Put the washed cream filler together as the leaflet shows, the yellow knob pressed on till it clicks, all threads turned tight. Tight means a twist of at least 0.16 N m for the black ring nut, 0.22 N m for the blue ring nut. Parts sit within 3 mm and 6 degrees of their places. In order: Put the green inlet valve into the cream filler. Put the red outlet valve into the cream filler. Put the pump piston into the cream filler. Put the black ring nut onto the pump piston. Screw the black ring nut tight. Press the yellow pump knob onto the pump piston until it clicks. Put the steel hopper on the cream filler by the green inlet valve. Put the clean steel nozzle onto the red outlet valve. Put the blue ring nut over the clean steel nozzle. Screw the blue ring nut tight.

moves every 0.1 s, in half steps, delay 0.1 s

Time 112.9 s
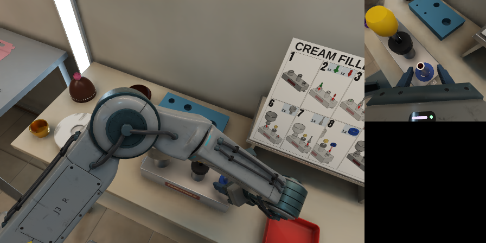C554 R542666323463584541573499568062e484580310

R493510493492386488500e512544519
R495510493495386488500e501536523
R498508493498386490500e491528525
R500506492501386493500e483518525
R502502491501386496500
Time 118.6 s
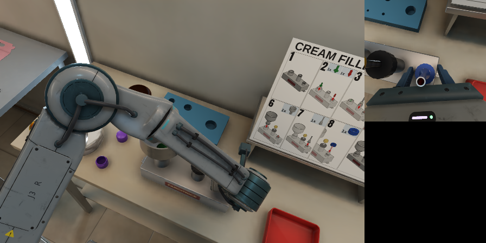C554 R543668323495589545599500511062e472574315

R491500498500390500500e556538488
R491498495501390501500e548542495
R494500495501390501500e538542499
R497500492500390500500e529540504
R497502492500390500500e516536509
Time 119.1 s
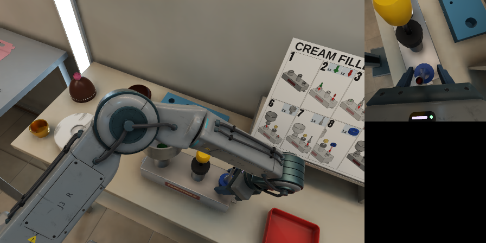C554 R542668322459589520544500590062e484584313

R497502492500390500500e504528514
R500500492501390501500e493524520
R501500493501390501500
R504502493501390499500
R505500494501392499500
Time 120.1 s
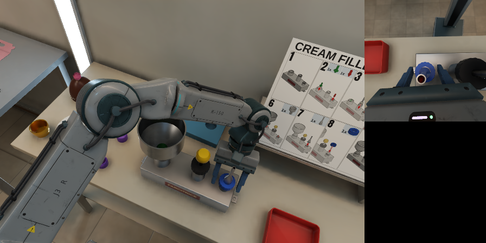C554 R543668319489589455403500524062e470583322

R501500499500490500460
R499500501500498500460
R500500500501500499490
R500500500501504499490
R500500500500518500490
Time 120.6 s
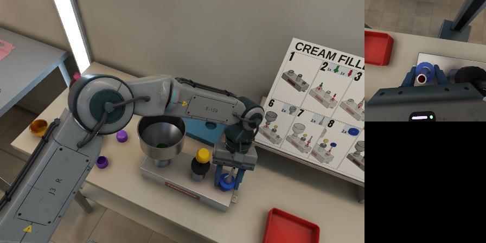C554 R543668319492589455401500517046e470582322

R497500500499538499500
R496500502499566499500
R495500503500588500500e548532489
R493500505500602500500
R493500507499608499500
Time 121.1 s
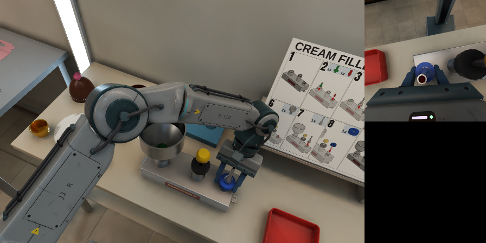C554 R542668319467589468430500572046e479588319

R493500510500610500500
R495500512499610501500e522496479
R496498513499610501500e506486484
R498498514499610501500e495476488
R499498513499610501500e484466491
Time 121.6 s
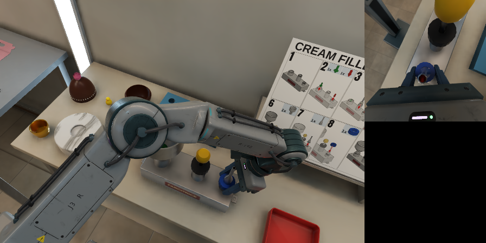C554 R541669321456589511524499597046e484586313

R501498514499610501500e473462497
R504498514499610501500e463460502
R505498512499610501500e452462508
R506498511499610501500e444462512
R508498509499610501500e437466516
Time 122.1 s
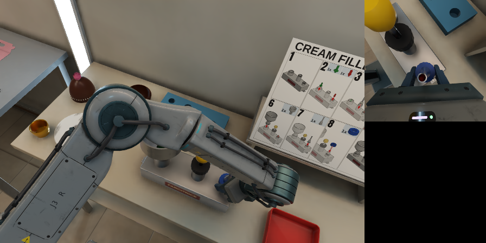C554 R542669322482589542591499541046e474575314

R508498509499608501500e432472522
R507498507499600501500e429480525
R509498505500586503500e437488522
R507498504500568503500e450496520
R506498505500546503500
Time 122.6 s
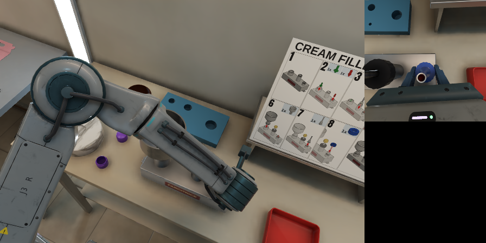C554 R544669323521589541589499455046e458571320

R503498505501526501500
R503498505501510501500
hold
hold
R500500500500500500500
hold
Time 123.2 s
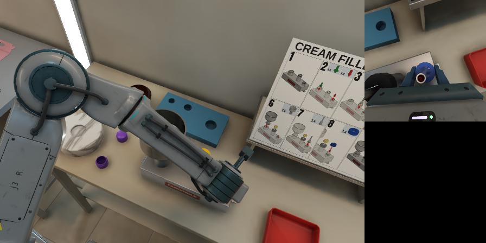C554 R544669322528589536580499440046e455571321

hold
hold
R501500501500498500516
hold
hold
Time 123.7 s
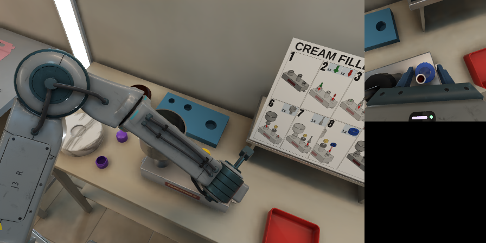C554 R545669323528589537580499441062e455571321

hold
R499500499500498500500
R500500503500486500500
R500498506501466501500
R497498506501440501500
R496498504500416500500e561512480
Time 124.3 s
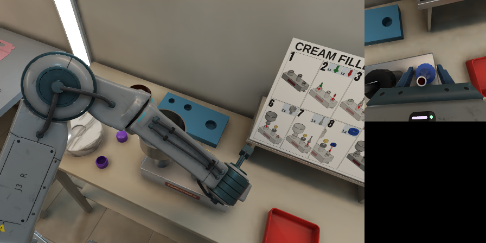C554 R544669323518589542592500462062e461570318

R492500503500400500500
R492502500500392500500e571530481
R493498499501390501500
R493500496501390501500
R493500496501390501500e549540493
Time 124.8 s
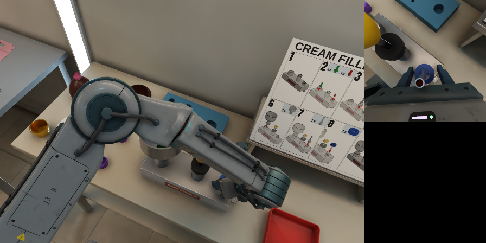C554 R542669323472589536578500562062e478577313

R493500493500390500500e538544502
R494500495500390500500e527542506
R497500492500390500500e520536507
R500500492501390501500e506530511
R500502492501390501500
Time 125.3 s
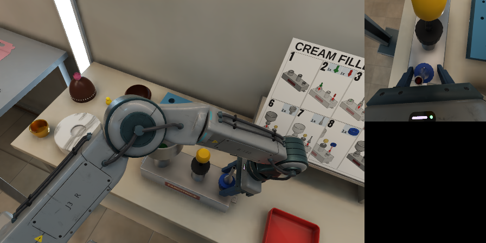C554 R541669321454589499499500600062e485587315

R501502493500390500500
R504500493501390499500e465502527
R504498493501392499500e454492531
R505500494500396500500
R507500495500410500500
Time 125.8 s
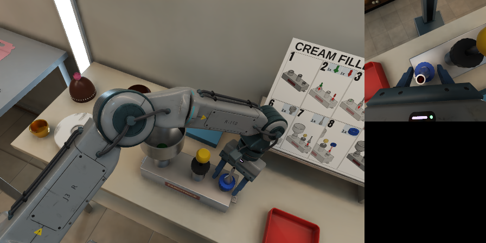C554 R542669319475589462416500554062e476587321

R505500497500428500500
R503498497500450500500
R500500500499470499460
R501500499499488499460
R501500501500496500460
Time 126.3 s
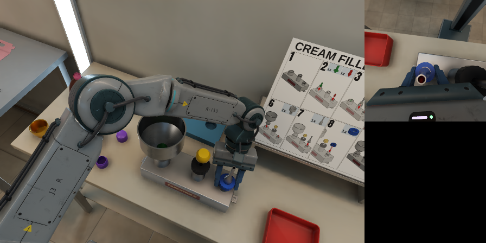C554 R543669319492589455401500516046e469582322

R500500500501500499490
R500500500501504499490
R499500501500516500490
R497500503500532500500
R495500503500560500500e531528498
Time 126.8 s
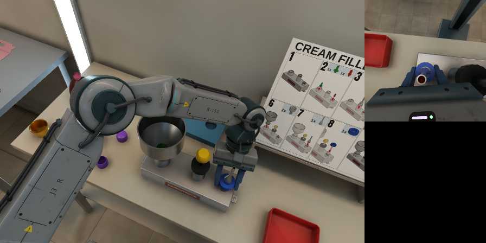C554 R543669319487589456404500527046e471584322

R493500505500584500500
R493500507500600500500
R493500507500608500500
R493500510500610500500e537508477
R495500512500610500500e523498480
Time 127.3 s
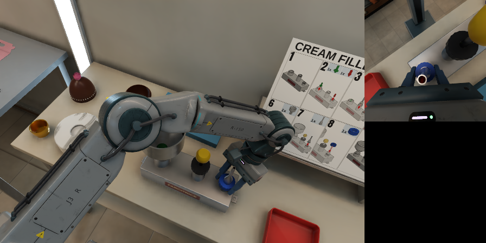C554 R541669320456589487470500595046e483589317

R496500513499610501500e512486481
R498500514499610501500e501476484
R501500514499610501500e487468491
R501500514499610501500e476464497
R504500514499610501500e465460501
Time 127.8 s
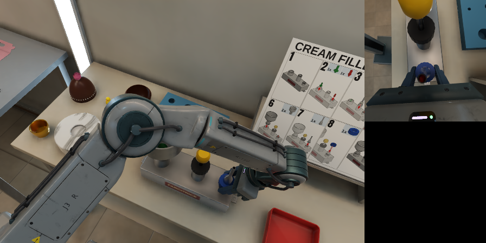C554 R542669322463589526557499582046e482582313

R505500512499610501500e455460505
R506500514499610501500e447462511
R508500512499610501500e437466516
R508500510499608501500e430472521
R509500508499604501500e429480525
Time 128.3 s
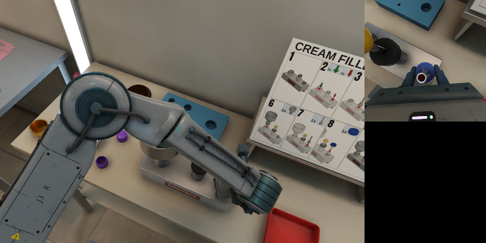C554 R543669323502589546600499496046e468573316

R509500505499590501500e435486525
R507500504499572501500e447494520
R506500505500548503500e463498515
R506500505501528501500
R503500505500512500500
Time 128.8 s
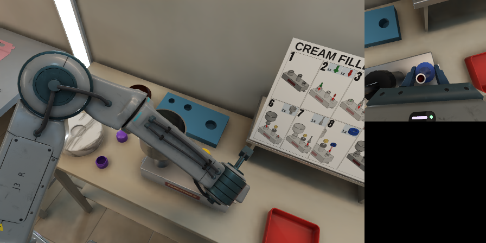C554 R544669323527589537582500442046e456571321

R503500505500504500500
hold
hold
R501500501500500500500
hold
hold
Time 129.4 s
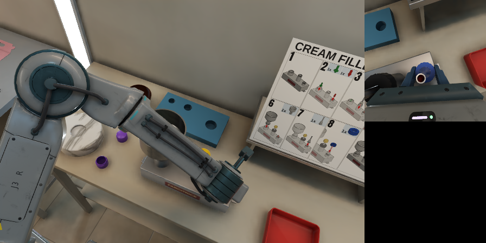C554 R544669322528589536580499440046e455571321

hold
R500500500500500500500
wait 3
R500500500500498500516
hold
hold
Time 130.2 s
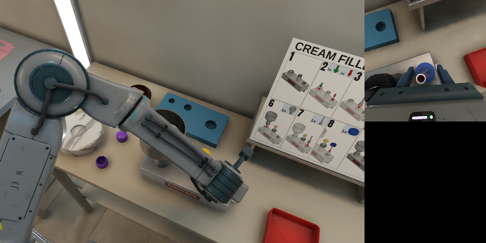C554 R545669323528589537580500440062e455571321

R500500503500488500500
R500500506500474500500
R500500506499450501500
R497500503499424501500e558510480
R493500502501406501500
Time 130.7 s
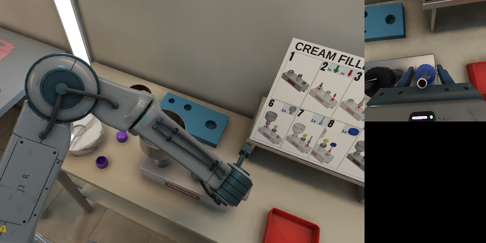C554 R544669324513589543596500471062e463571318

R492500500501396501500e573524479
R492498500501390501500
R491500498501388501500e563538487
R494500495503390500500e552540490
R493500493500390500500e542542495
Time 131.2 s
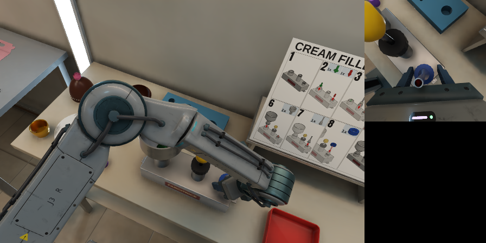C554 R542669323468589532570500571062e479580314

R494500495500390500500e533540500
R495500493500390500500e524538506
R497500492501390501500e512534511
R500502492501390501500e499528516
R501500493501390499500
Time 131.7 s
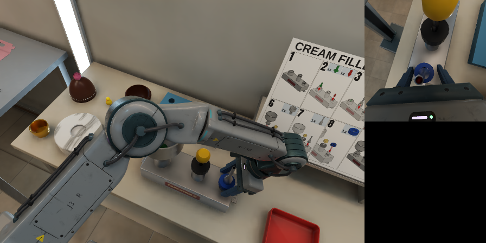C554 R541669321454589494487500599062e484589315

R502500491501390499500
R504500493500392500500
R505500494500394500500e451488528
R505500497500404500500
R504498498499418499500
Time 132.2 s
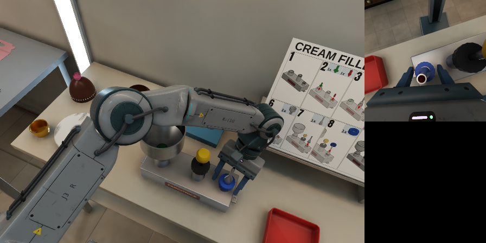C554 R542669319478589460411499546062e475587322

R504500498499442499500
R503500497500464500460
R501500499501482499460
R500500500501492499460
R500500500500498500490
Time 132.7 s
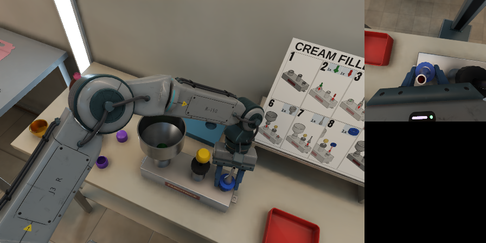C554 R543669319493589455401500516046e469582323

R500500500500502500490
R500500500500510500490
R499500501500524500500
R496500502500550500500
R495500503500576500500e541534494
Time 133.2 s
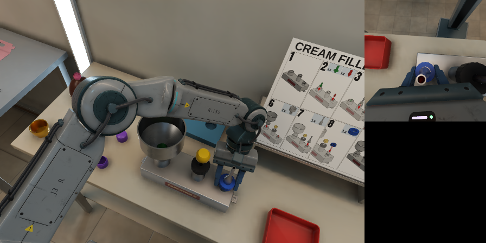C554 R543669319484589457406500534046e473585322

R493500505500594500500
R493500507500604500500
R495500509500610500500
R495500512500610500500e530500476
R496498513500610500500e516490482
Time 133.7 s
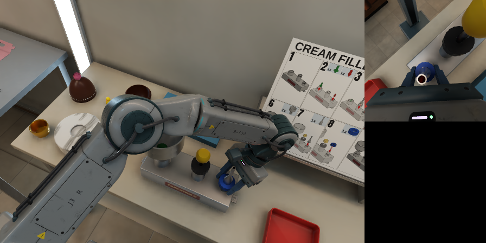C554 R542669320456589487472500596046e484589316

R496498513499610501500e503478484
R498498514499610501500e492470488
R501498514500610500500e481464494
R502498515500610500500e470462500
R504498514500610500500e459458504
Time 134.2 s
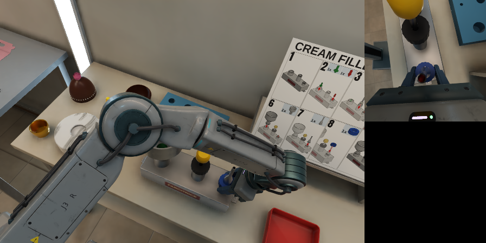C554 R542669322466589530566500575046e481581313

R506498514500610500500e449460508
R508498512500610500500e441464515
R509498511499608501500e433468521
R510498509499608501500e429474522
R509498508500596500500e430482524
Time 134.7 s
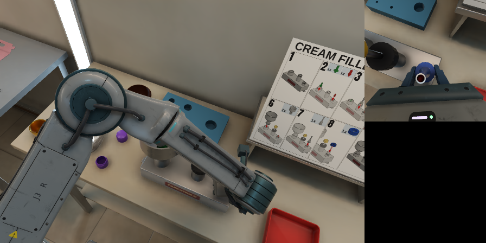C554 R544669323507589545599500485046e466573318

R507498507500580500500e440490522
R507498507500558500500e454496518
R505498507501538499500e469500510
R505498507501518499500
R505498507501506499500
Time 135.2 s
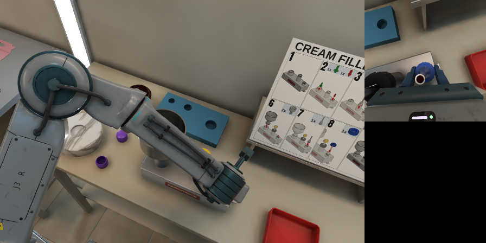C554 R544669322527589536581500441046e455572322

hold
hold
R501500501500500500500
hold
hold
hold
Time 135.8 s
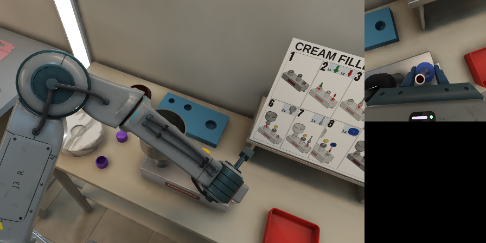C554 R544669322527589536580500440046e455571322

R500500500500500500500
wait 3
R500500500500498500516
hold
R500500500500500500500
hold
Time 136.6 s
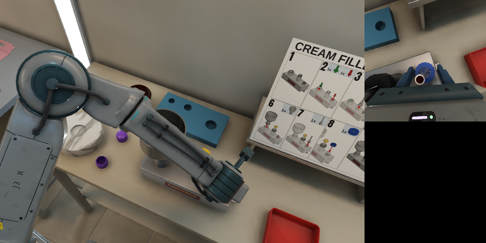C554 R544669322527589536580500440062e455571321

hold
R500500503501486499500
R502498507501472499500
R502498507500446500500
R496498504500422500500e560510481
R493500502500404500500
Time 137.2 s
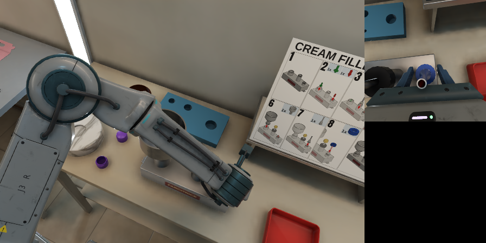C554 R544669324513589544596500473062e463572318

R492500500501394501500
R493500499501390501500e570534479
R493500496501390501500
R491500498500390500500
R494498495500390500500e542540498
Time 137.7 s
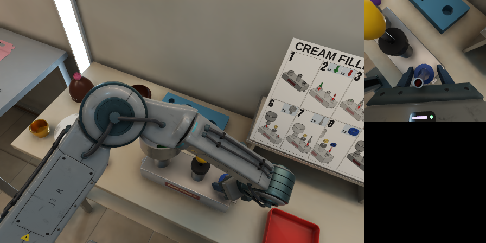C554 R542669323470589534576500565062e480580313

R494500492500390500500e533544505
R495502493501390501500e520540507
R497502492501390501500e512534511
R500500492500390500500e498526517
R501500493500390500500
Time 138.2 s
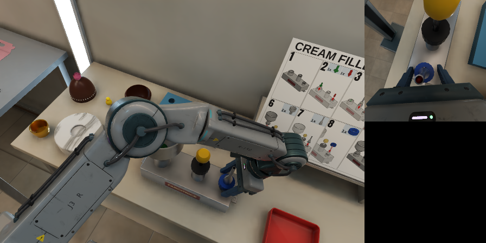C554 R541669321455589493485500599062e484589316

R503500494501390499500
R504500493501390499500e459494528
R504500493500394500500e448486528
R504500496500406500500e450478523
R505500497500422500500
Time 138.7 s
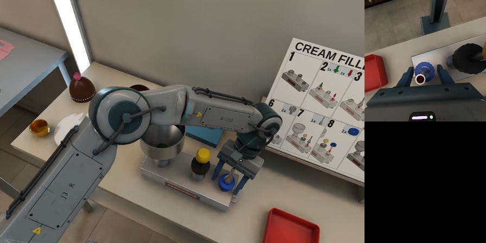C554 R542669319479589459411500545062e474587322

R504500498500444500500
R503500500499464499460
R501500501499482499460
R500500500500494500460
R500500500501500499490
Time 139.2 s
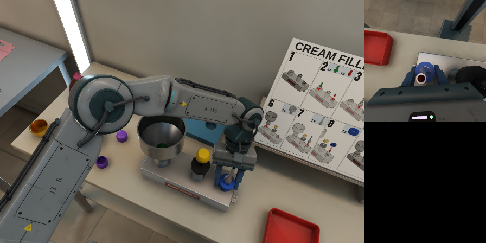C554 R543669319492589455401500516046e469583323

R500500500501502499490
R500500500500512500490
R497498500500526500500
R496498502500552500500
R495498503500578500500e543532491
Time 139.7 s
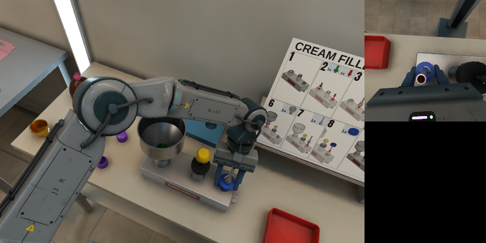C554 R543669319484589457406500535046e473585322

R493498505500596500500
R492498506500604500500
R492498509500608500500
R493498510499610501500e528500477
R494498513499610501500e516490482
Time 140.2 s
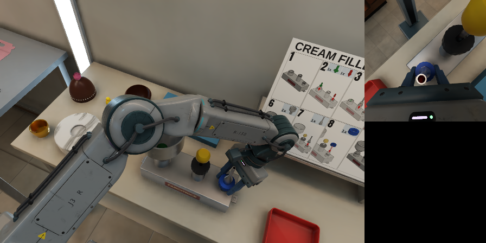C554 R542669320456589488474500596046e484589316

R495498514499610501500e502478486
R497498516500610500500e491470489
R499498516500610500500e478464494
R501498517500610500500e467460500
R502498515500610500500e458458505
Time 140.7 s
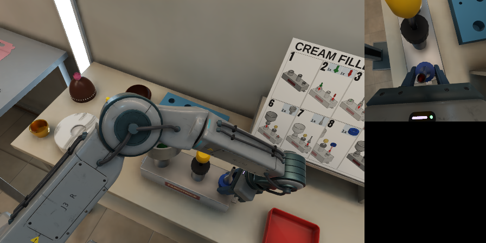C554 R542670322467589531568500574046e481582314

R505498515500610500500e448460510
R506498514500610500500e440464516
R508498512500602500500e436470518
R508498512500594500500e436476520
R508498510500578500500e443484519
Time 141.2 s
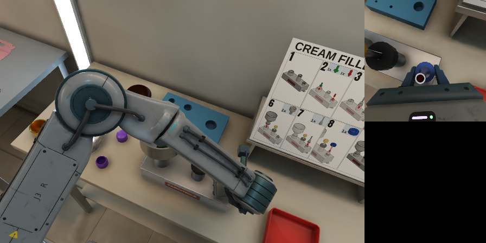C554 R543670322505589545599500488046e466573317

R506498508501562499500e453490517
R506498508501552499500e458494514
R506498508501548499500e460498515
R506498508501540499500
R504498504501530499500
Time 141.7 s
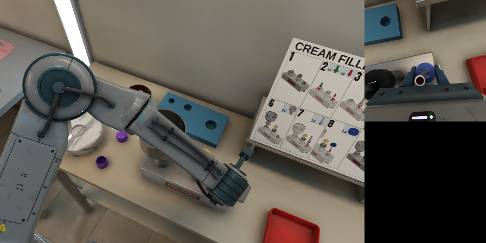C554 R545670323526589538582500443046e456572322

R502498504500518500500
R502498504
hold
hold
R500500500
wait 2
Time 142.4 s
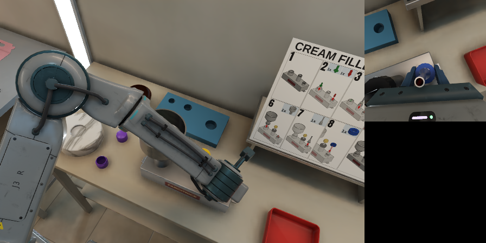C554 R545670323528589536578501437046e455572322

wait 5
R500500500500500500516
hold
hold
hold
R500500500500498500500
R499498501499488499500
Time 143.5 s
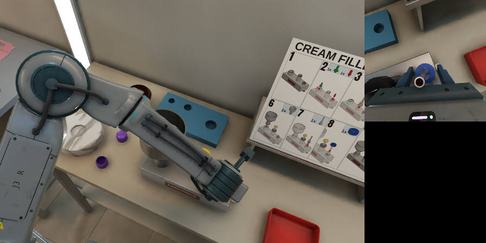C554 R545670323528589536578501437062e455572322

R499498504499476499500
R499498504500458500500
R497500503501444501500e543504485
R497500500501452501500
R497500500500468500460
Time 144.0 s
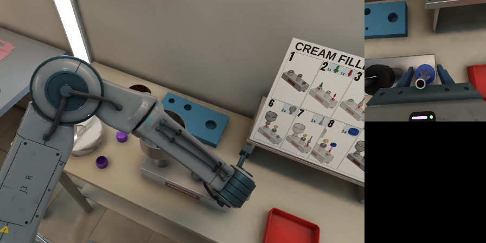C554 R544669324514589543595500469062e462572319

R499498501500484500460
R500500500500494500460
R500500500500498500490
R500500500500500500490
R501500499500506500490
R503500500500512500500
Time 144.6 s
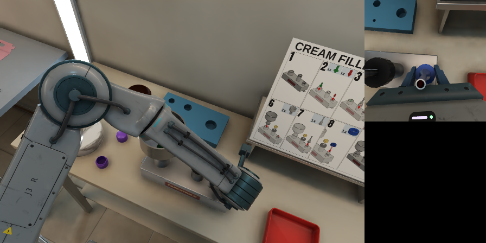C554 R544669324511589544597500475046e464572318

R503500500500516500500
R503500500500516500500
R501500499500512500500
hold
hold
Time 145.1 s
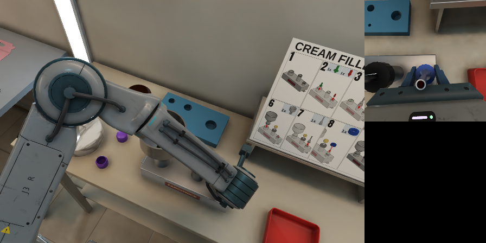C554 R544669324515589543594500467046e462572319

R500498500500504500516
hold
hold
hold
R498498493
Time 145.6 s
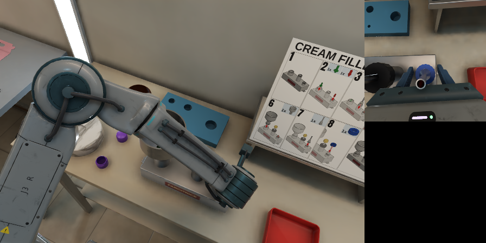C554 R544669324516589543594500465062e461572319

R493492483
R489482471501500499500
R485476463503500500500e495478485
R485464457508500497506e496468475
R485446451517500493500e495452455
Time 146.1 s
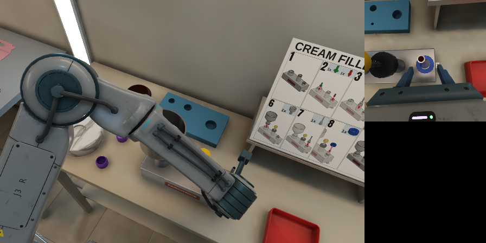C554 R541664316517588545594500465062e460566315

R485426451526500491513e494438438
R485412457533500490500e492434428
R488410465533500490504e490438427
R490420469528500490500e487450434
R490438475519498493500e487464448
